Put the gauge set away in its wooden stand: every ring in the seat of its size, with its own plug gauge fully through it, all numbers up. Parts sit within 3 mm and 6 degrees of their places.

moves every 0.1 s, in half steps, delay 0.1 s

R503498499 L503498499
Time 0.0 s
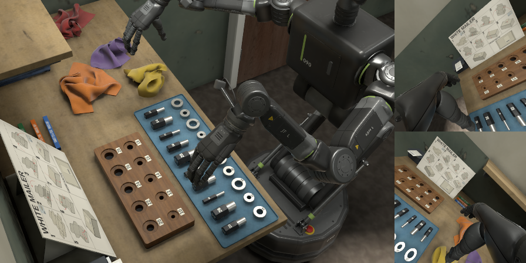C550 R464738535500600500419500441096t515488623i521606624m504606625r487607622l472604602e500741606 L511746425500600500581500559096t515512623i521394624m504394625r487393622l472396602e591746427

hold
Li501500500r500511501l500502501
Li502500500m501500500r500542494l502524507
R504496500 Lm502500500r502564467l506554496
Li502500500r503553448l507562468
Lr502526452l504540454
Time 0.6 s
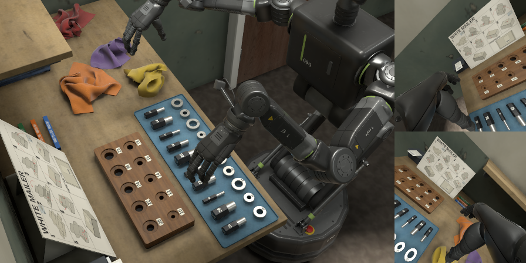C550 R464738535500600500419500441096t515488623i521606624m504606625r487607622l472604602e500741606 L511746425500600500581500559096t515512623i523395624m505394625r488448605l476435606e591746427

Ll502514464
hold
Li500502501r500499497l501499493
R500500500498500499500 L504504511500502500500t500494501i500509501m500506500
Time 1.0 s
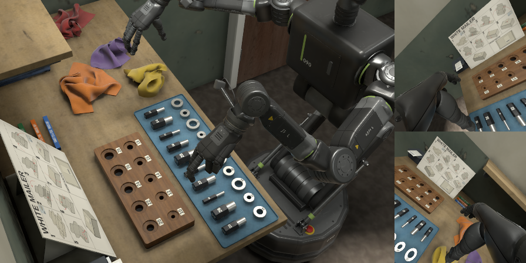C550 R464738535500600500419500441096t515488623i521606624m504606625r487607622l472604602e500741606 L511746425500600500581500559096t515512623i524395624m506394625r490461567l478462564e591746427

R495506502494500499500 L503514526500506500500t500489501i500514501m500512500
R486516502488500497500 L502532550500514500500t500489501i500512500m500512500
R479526503483500494500 L501548572499522502500t500488500i500510499m500512500
R474534503480500490500 L501560589499526502500t500487500i500511500m500512500
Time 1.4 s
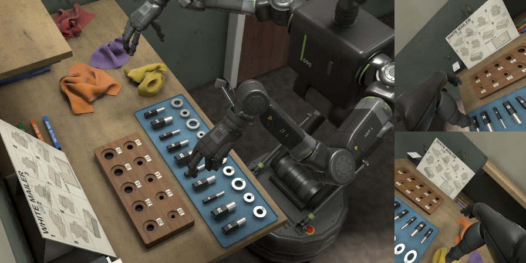C550 R462740535502600495419498441096t515488623i521606624m504606625r487607622l472604602e501743609 L511750431500600500584500554079t515501624i524409625m506405625r490460566l479461559e591751429

R471536504478500491500 L500566600502528501500t500487500i500512500m500512500
R470538501478500491500 L499566602502528501500t500489500i500506500m500511500
R470538503478500491500 L499568602500530500500t500495500i500504500m500505500e500546522
R470538503476500490500 L499568602499530502500t500497500m500504500e505530512
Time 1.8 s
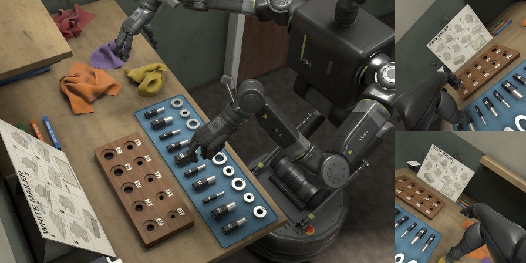C550 R456748535509598480419495442096t515488623i521606624m504606625r487607622l472604602e505748615 L510763451499600500593501537052t515487624i524420625m506419625r490460566l479461559e591762433

R470538503475500492500 L501568603502530501500t500497500i500504500e502526514
R470538503475502492500 L501566603502528501500t501486498i499508499m500507498r500500498l500500498e498520513
R470538501478500491500 L500568605502530501500t500497500i500502500m500502500r501500500l500501500e494520517
R469538500478500491500 L498568604499530502500t500502500i500498500m500499500r500500501l500500501e490524524
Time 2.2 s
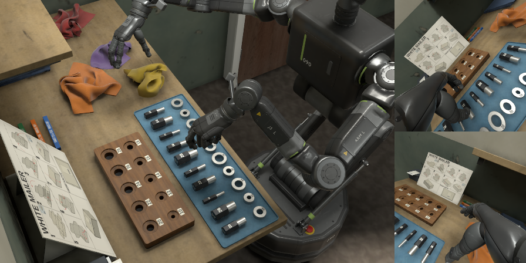C550 R450756535515592464418490443096t515488623i521606624m504606625r487607622l472604602e508753618 L509777472499600500599501517039t516479624i523426625m506424624r490460565l479461559e591767436

R469538500476500490500 L499568602501530503500e490532535
R470540503478500491500 L500566596501526503500i500497500
R471538504478500491500 L500562587502522501500
R479530503481500493500 L501550567500514500500
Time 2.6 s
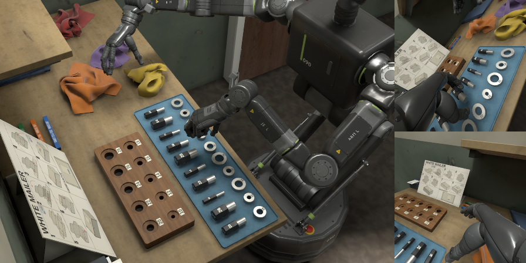C550 R443764535521584450418487444096t515488623i521606624m504606625r487607622l472604602e509759617 L509791492498600500600502498047t515484624i524422625m506422625r490460566l478461560e589773443

R484522501487502496500 L501536547500508500500
R492510498492502498500 L503520526
L504506511502502501500
hold
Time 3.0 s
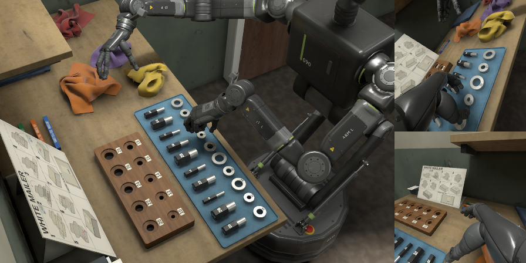C550 R440768535523579443417485446096t515488623i521606624m504606625r487607622l472604602e510761616 L508798501498600500600502492048t515484624i523422625m506422625r490460566l478461560e588776447

hold
hold
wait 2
R504496500
R506494501 L504496497
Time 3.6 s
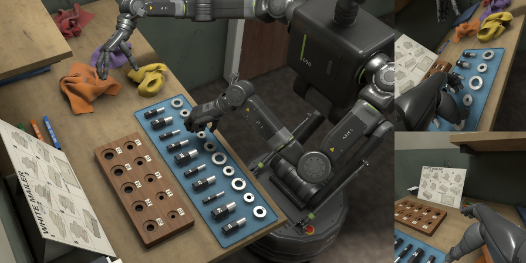C550 R440768535523579443417485446096t515488623i521606624m504606625r487607622l472604602e510761616 L509798501498600500600502492048t515484624i523422625m506422625r490460566l478461560e588776446

hold
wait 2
L502498501t500498500i500502500m500502500
L502502501t500493500i500503500m500503500r500500499l501500499
L502508501t500498500i500502500m500502500r500501500
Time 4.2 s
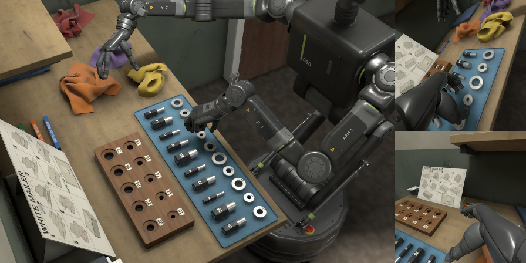C550 R440768535523579443417485446096t515488623i521606624m504606625r487607622l472604602e510761617 L509798500498600500600502492044t515483624i523423625m506423625r490460566l479461560e588776446

L502510501t500492500i500503500m500503500r500500499
L502510501t500502500i501500500m501500500r500500501
L502510501i501500500
R503496499 L502510501i500499500m500499500
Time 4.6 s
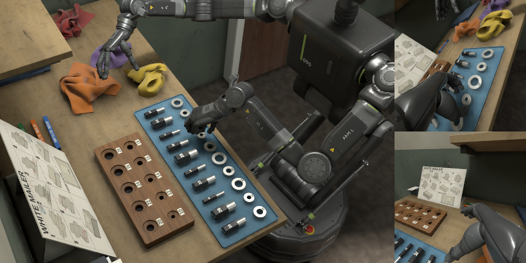C550 R440768535523579443417485446096t515488623i521606624m504606625r487607622l472604602e510761617 L508800501498600500600502492041t515480624i524425625m507425625r490460566l479461559e589777447

L502510501
L502510501499500502500
L502512501r500500499
L503510499
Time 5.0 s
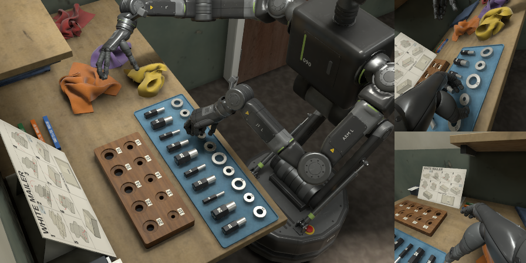C550 R440768535523579443417485446096t515488623i521606624m504606625r487607622l472604602e510761617 L508803501498600500600502492043t515482624i524424625m506424625r490460567l479461559e590778447

L503510499
L503510499
L503510499l500500501
L503508499
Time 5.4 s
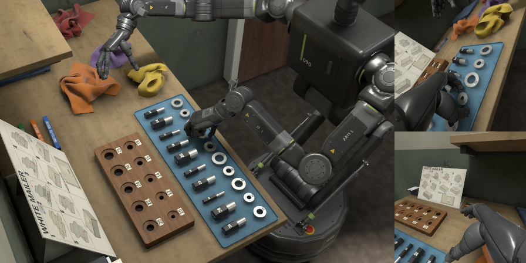C550 R440768535523579443417485446096t515488623i521606624m504606625r487607622l472604602e510761617 L508805501498600500600502492043t515482624i524424625m506424625r490460566l479461559e591779447

L502508501
L502508501
L503498499
hold
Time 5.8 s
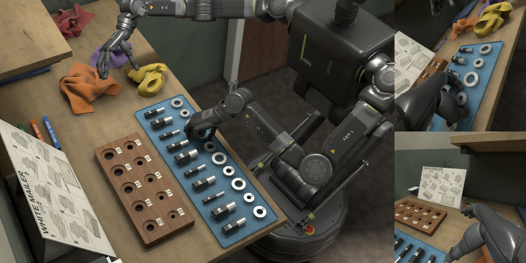C550 R440768535523579443417485446096t515488623i521606624m504606625r487607622l472604602e510761617 L508806501498600500600502492043t515482624i524424625m506424625r490460566l479461560e591780447

L503498499
hold
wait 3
L502496501t500495500i500504500m500505500
L501494503500502500500
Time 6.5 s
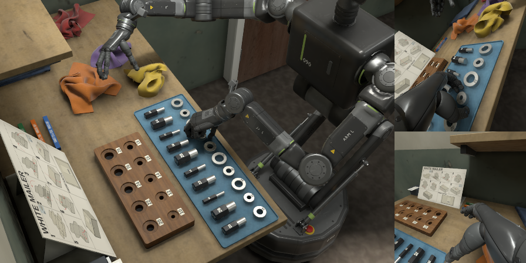C550 R440768535523579443417485446096t515488623i521606624m504606625r487607622l472604602e510761617 L508806501498600500600502492042t515482624i524425625m506425625r490460566l479461560e591780447

Li500504500
L502496501500500500500t500496500i500504500m500505500
L503496499t500497500i500504500
Lt500497500i500504500m500504500
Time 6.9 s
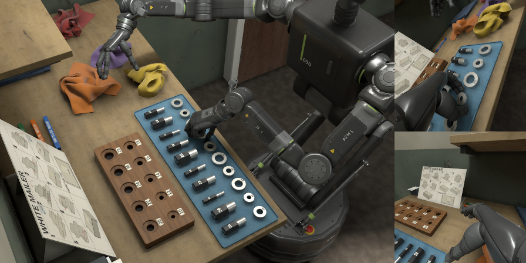C550 R440768535523579443417485446096t515488623i521606624m504606625r487607622l472604602e510761617 L508806501498600500600502492030t515476624i524430625m506432625r490460566l479461560e590779448

Lt500496500i500504500m500505500
Lt500501500i500504500
Li500504500m500499500
L503496499i500505500
L503486499t500498500i499500500m500501500
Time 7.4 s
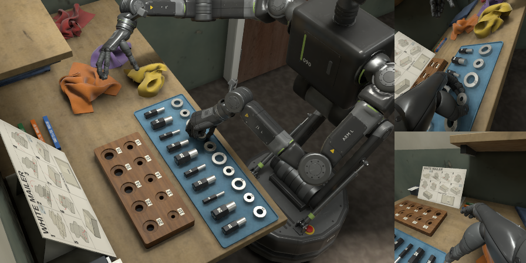C550 R440768535523579443417485446096t515488623i521606624m504606625r487607622l472604602e510761617 L508806501498600500600502492029t515478625i524435626m506433625r490460566l479461560e590779448

L502470496t501487498i499504499m500507498r500500499l500500499
L498448486t502479495i499507498m500511497r500500497l500500497
L493436468t501485496m500508497l501500497
L485436435t501488496i500507498m500507498r500500497
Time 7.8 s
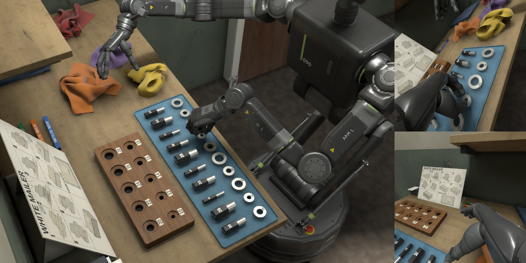C550 R440768535523579443417485446096t515488623i521606624m504606625r487607622l472604602e510761617 L507797498498600500600502491005t517461621i523441624m506442623r490460564l479461558e589776446

L479448407t498509503i501498501m500498502r500500503l500500502
L484468428t498508504i501500502m500500503r500500503
L495488469t499506504m500500503
Lt500499502i500503501m500503501
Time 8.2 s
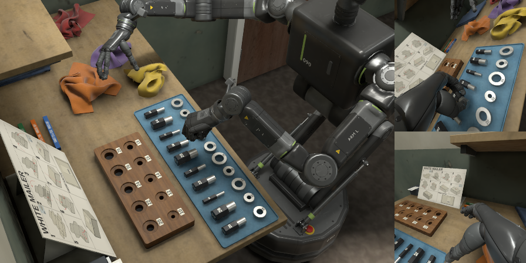C550 R440768535523579443417485446096t515488623i521606624m504606625r487607622l472604602e510761617 L504791486498600500600502491010t515467624i524442626m506442625r490460566l478461559e590771440

L502498501t500495500i500506500m500505500
Lt500494500i500506500m500506500
Lm500503500
L506498510t500506500i500490500m500491500
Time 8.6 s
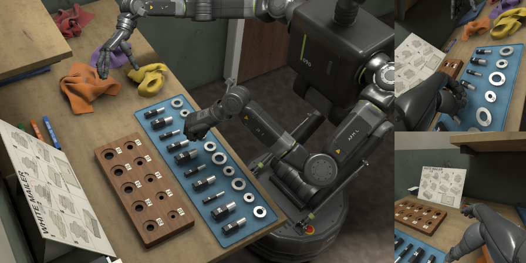C550 R440768535523579443417485446096t515488623i521606624m504606625r487607622l472604602e510761617 L504791486498600500600502491000t515461625i524448626m506448626r490460566l478461559e589771440

L512500526t500513500i500485500m500484500
L517512548t500518500i501480500m500483500
L522526564t500518500i500483500m500482500
L521532562i500487500
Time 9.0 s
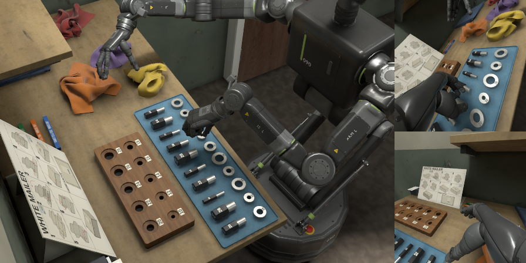C550 R440768535523579443417485446096t515488623i521606624m504606625r487607622l472604602e510761617 L506793494498600500600502492034t515478625i524429626m506430626r490460566l478461559e588773444

L517528548
L510518525
hold
hold
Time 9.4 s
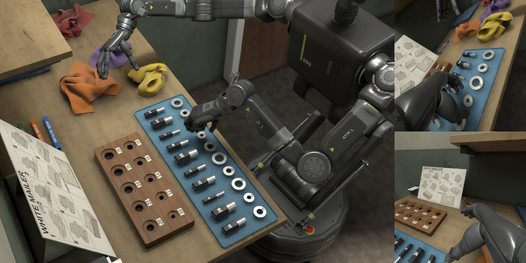C550 R440768535523579443417485446096t515488623i521606624m504606625r487607622l472604602e510761617 L509798501498600500600502492048t515484625i524421626m506422626r490460566l478461559e588777447

hold
L503500499t500498500i500502500m500501500
L503514499t500494500i500506500m500506500
L503532499
L504538497t500495500i500507500m500506500
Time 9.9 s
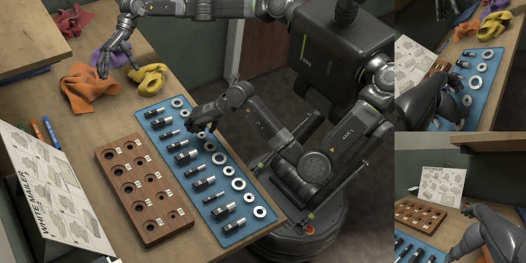C550 R440768535523579443417485446096t515488623i521606624m504606625r487607622l472604602e510761617 L509801501498600500600502492039t515480625i524426626m506426626r490460566l478461559e589778447

L504532497t500496500i500507500m500506500
L503516499t500496500i500507500m500506500
L502506501t500496500i500507500m500506500
Lt500495500i500503500m500506500
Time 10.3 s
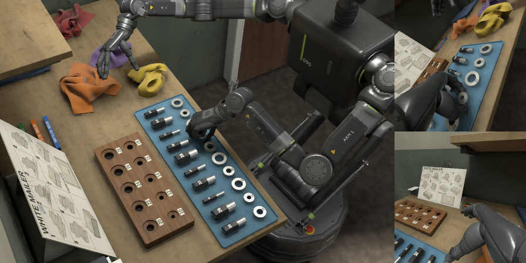C550 R440768535523579443417485446096t515488623i521606624m504606625r487607622l472604602e510761617 L508805500498600500600502492028t515476625i524434626m506433626r490460566l478461559e591780447

Lt500499500m500506500
Lt501489498i499508498m500505498r500500499l501500499
L504496500t502478493i498514496m500509495r500500497l501500497
L503486499t502475492m500510495
L502470496t502477493r500500497
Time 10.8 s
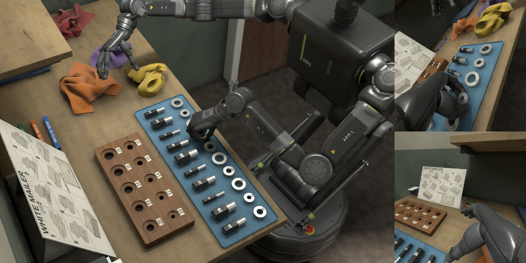C550 R440768535523579443417485446096t515488623i521606624m504606625r487607622l472604602e510761617 L509805500498600500600502492024t515474624i525435626m506435625r490460564l479461557e591780447

L498448486t502476493i497514496m499511496r500500497l500500498
L493436468l500500498
L485436435t503474491i497515495m499512495r500500497l500499498
L478448405t504471489i497517494m500514494r500500497l501499498e506458456
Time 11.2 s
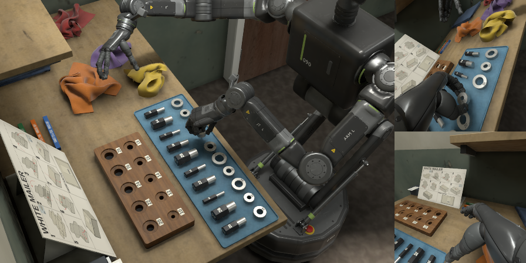C550 R440768535523579443417485446096t515488623i521606624m504606625r487607622l472604602e510761617 L507794494498600500600502491024t514474624i524435626m506436625r490460561l479460555e589775444

L471466381t504468488i497518494m500515494l501499498
L467482371r500499498l500499498
L467496371r500499498l500500498
L467498371i497518493l500499498
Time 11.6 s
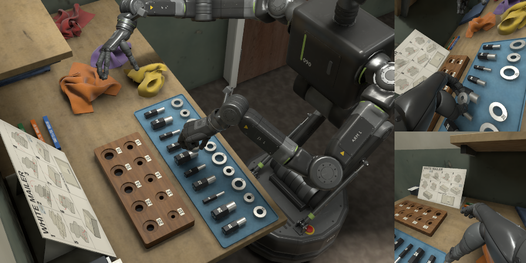C550 R440768535523579443417485446096t515488623i521606624m504606625r487607622l472604602e510761617 L500790470498600500600502491023t514474624i524436626m506436625r490460558l479459552e593768435

L467498371
L467498371r499499499l500499499
L468498369
L469500372
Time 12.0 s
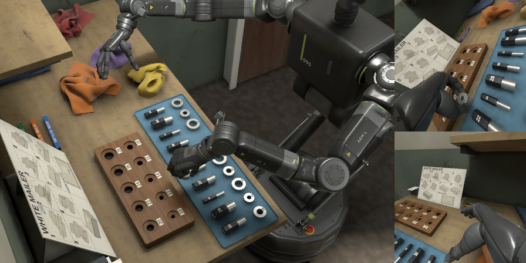C550 R440768535523579443417485446096t515488623i521606624m504606625r487607622l472604602e510761617 L493791444498600500600502491023t514474624i524436626m506436625r490459556l478458551e593763432

L472508384i498518494r500498499
L477520402
L482526427
L489524454
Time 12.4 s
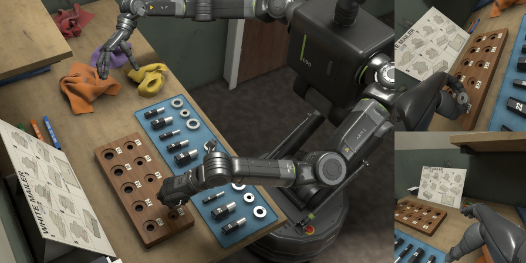C550 R440768535523579443417485446096t515488623i521606624m504606625r487607622l472604602e510761617 L488794423498600501600502491023t514474624i525436626m506436625r490457556l478458551e588757433

L495514478
hold
hold
Lt506468488
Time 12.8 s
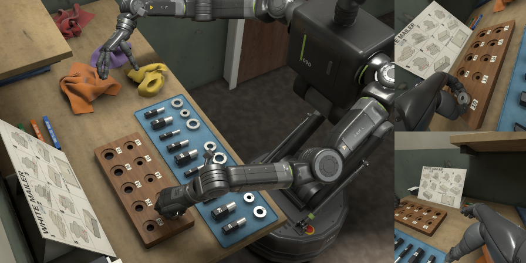C550 R440768535523579443417485446096t515488623i521606624m504606625r487607622l472604602e510761617 L487796421498600500600502491023t514474624i525436626m506436625r490457556l478458551e587757434

L504498502
hold
hold
L502500501
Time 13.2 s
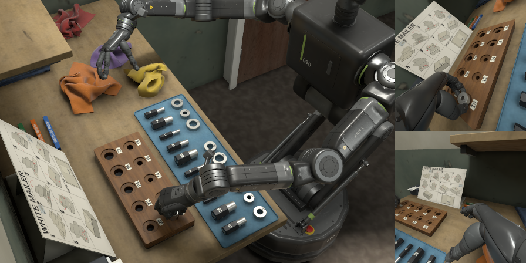C550 R440768535523579443417485446096t515488623i521606624m504606625r487607622l472604602e510761617 L487796421498600500600502492023t516474624i525436626m506436625r490457556l478458551e587757434

L502504501
L502508501
L502508501
L502510501
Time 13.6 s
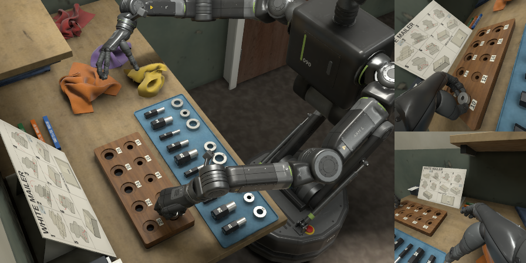C550 R440768535523579443417485446096t515488623i521606624m504606625r487607622l472604602e510761617 L487798421498600500600502492023t516474624i525436626m506436625r490457556l478458551e587757435

L503508499
hold
hold
L502500501
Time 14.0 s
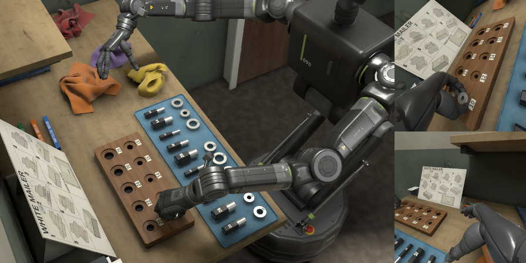C550 R440768535523579443417485446096t515488623i521606624m504606625r487607622l472604602e510761617 L487799421498600500600502492023t516474624i525436626m506436625r490457556l478458551e587758435

hold
Lt504469489i496517494m499513494
L503500499502498501500t502485496i498508497m500507497
L503500499502496501500t500501500i501500500m501500500
L503500499500494500500i501499500m500499500
L504500500500494500500t500502500i500498500m500499500
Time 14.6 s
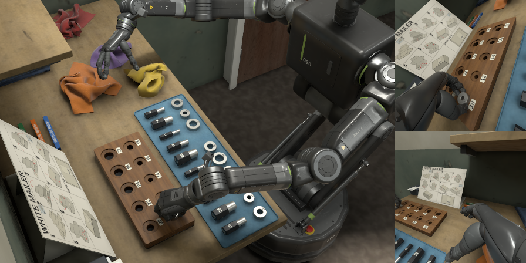C550 R440768535523579443417485446096t515488623i521606624m504606625r487607622l472604602e510761617 L487799421498600501600502493026t515476624i525435626m507435626r490457556l478458551e587758435

L504500500500494500500t500502500i500498500m500498500
Lt501503500i500497500m500497500
L503490504500496500500t501508500i499491499m500491499r500501502l500501501
L505474509t501515499i499487499m500487499r500502506l501502505
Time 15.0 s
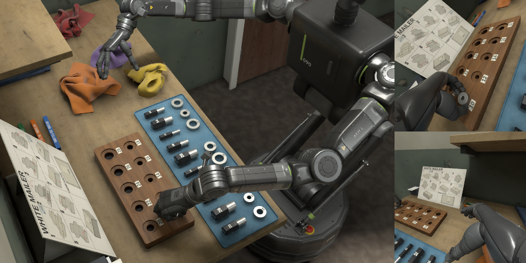C550 R440768535523579443417485446096t515488623i521606624m504606625r487607622l472604602e510761617 L487799421498600500600502496030t515477624i526432626m506432626r490457556l478458551e587758435

L505462531t500512500r500501505l500502504
L507458559t499505500i499494500m500494500r500501503l501502504
L509468596500502500500t499499500r500502504l500501504e508512497
L511480619t500497500e505518503
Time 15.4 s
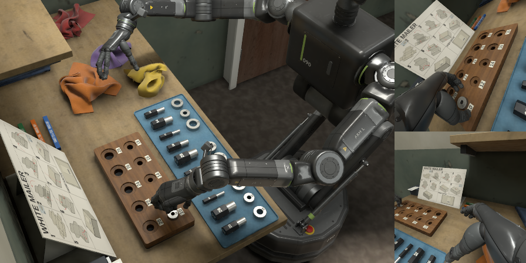C550 R440768535523579443417485446096t515488623i521606624m504606625r487607622l472604602e510761617 L487793429498600500600502498054t515489624i524420625m506420625r490459561l479461556e589759434

L513494633500502500500e498522513
L512498635500504500500r500500502l500500502
L512498635
L512498635
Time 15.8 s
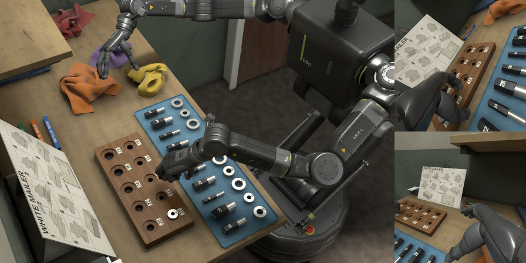C550 R440768535523579443417485446096t515488623i521606624m504606625r487607622l472604602e510761617 L489792455498600500600502496052t515487624i524420625m506420625r490461565l478461559e588764437

L512498635502502501500r500499501
L510498634
L512500635500504500500
L511498637e462500555
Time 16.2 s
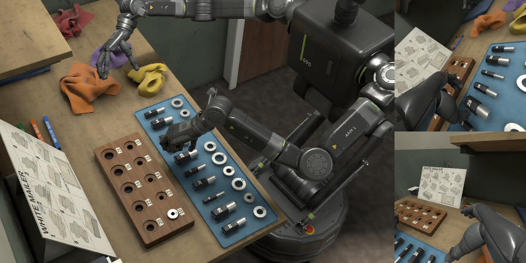C550 R440768535523579443417485446096t515488623i521606624m504606625r487607622l472604602e510761617 L491792482498600500600502495052t515487624i524420625m506420625r490460566l478461560e583767446

L511498637500504500500e457474543
L512498635e452444534
L511506623e452432534
L511514610e457436539
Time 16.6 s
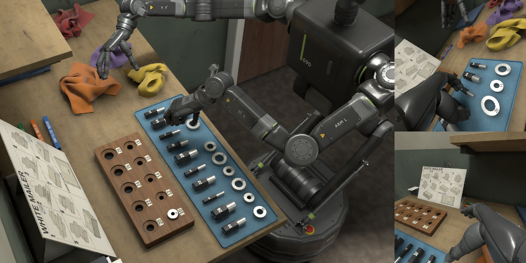C550 R440768535523579443417485446096t515488623i521606624m504606625r487607622l472604602e510761617 L493792509498600500600502492052t515487624i524420625m506420625r490460566l478461560e574759454

L509524587e466452539
L507524559e476466531
L505516531e486480520
L503506512e494492508
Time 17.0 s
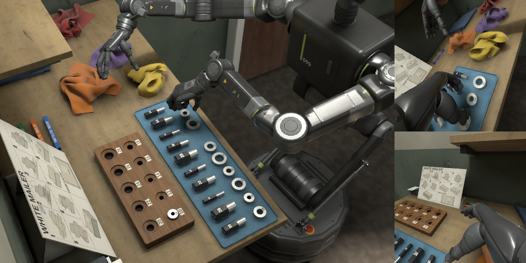C550 R440768535523579443417485446096t515488623i521606624m504606625r487607622l472604602e510761617 L494797525498600500600502493052t515487624i524420625m506420625r490460566l478461560e569751460

L503500504
L503498499500502500500
hold
hold
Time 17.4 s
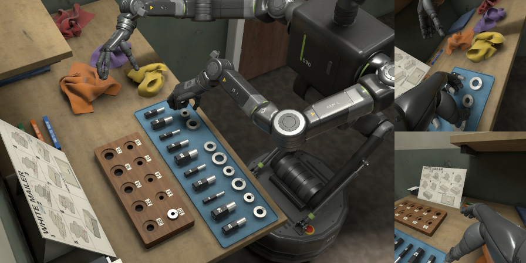C550 R440768535523579443417485446096t515488623i521606624m504606625r487607622l472604602e510761617 L494798526498600500600502492052t515487624i524420625m506420625r490460566l478461560e568751460

L503514499t500497500i500503500m500503500
L503532499t500495500i500505500m500505500
L504540497i500505500
L503532499t500496500i500505500m500505500
